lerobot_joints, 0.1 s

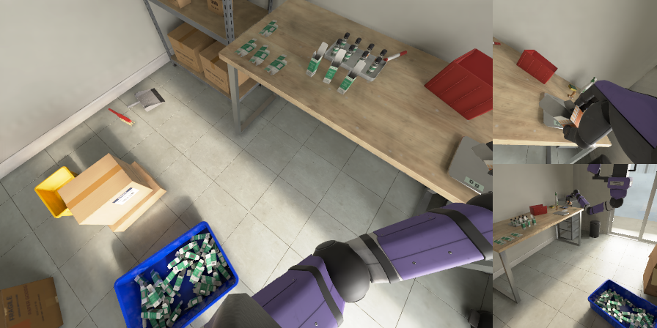R joints 26 59 67 -1 -66 1, 733 -342 1033, 35 -17 -92, 83 -40 39, 28, tips 15 25 122, 21 68 123, 4 68 123, -13 67 120, -27 63 108. Torso joints 135. Base. Camera 242 36 1392, 28 23 -93, 64 -76 0
{"j1.pos": 26.3, "j2.pos": 58.9, "j3.pos": 66.8, "j4.pos": -1.3, "j5.pos": -65.9, "j6.pos": 0.6, "grip.pos": 31, "thumb_x.pos": 15.0, "thumb_y.pos": 24.6, "thumb_z.pos": 121.8, "index_x.pos": 20.7, "index_y.pos": 68.0, "index_z.pos": 123.3, "middle_x.pos": 4.0, "middle_y.pos": 68.1, "middle_z.pos": 122.6, "ring_x.pos": -12.8, "ring_y.pos": 67.2, "ring_z.pos": 119.5, "little_x.pos": -27.3, "little_y.pos": 62.7, "little_z.pos": 107.9, "t1.pos": 134.6, "forward.pos": 0.0, "left.pos": 0.0, "turn_left.pos": 0.0}

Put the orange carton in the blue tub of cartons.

{"j1.pos": 26.4, "j2.pos": 58.9, "j3.pos": 66.7, "j4.pos": -1.4, "j5.pos": -65.8, "j6.pos": 0.6, "grip.pos": 14, "thumb_x.pos": 15.4, "thumb_y.pos": 33.9, "thumb_z.pos": 119.4, "index_x.pos": 21.2, "index_y.pos": 62.0, "index_z.pos": 122.4, "middle_x.pos": 4.1, "middle_y.pos": 66.8, "middle_z.pos": 122.3, "ring_x.pos": -12.8, "ring_y.pos": 66.5, "ring_z.pos": 119.4, "little_x.pos": -27.3, "little_y.pos": 62.5, "little_z.pos": 107.8, "t1.pos": 134.6, "forward.pos": -55.2, "left.pos": 0.3, "turn_left.pos": 0.1}
